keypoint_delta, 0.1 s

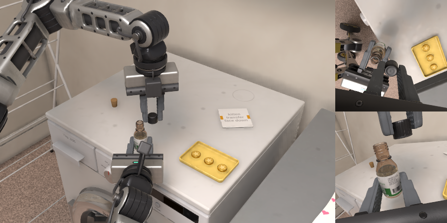R -66 588 684, 1 9 100, 100 0 -1, 30. L -36 505 682, 0 100 0, 99 0 17, 22. Camera 667, 0 59 81, 100 0 0

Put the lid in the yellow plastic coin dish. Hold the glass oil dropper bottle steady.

R500500500510500500490500500 L533526502491501491509501511
